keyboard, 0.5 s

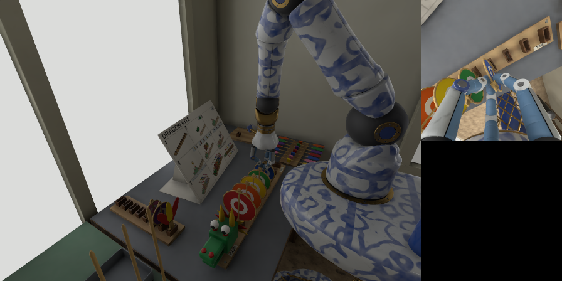R 183 472 692, 5 100 6, 100 -4 -5, 1, tips 0 -8 145, 10 5 147, -6 2 146. Base. Camera 592, -2 46 89, 100 4 0

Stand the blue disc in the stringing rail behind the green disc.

> f4 x1 thumb 0 -2 2 index 5 2 3 middle -4 2 3
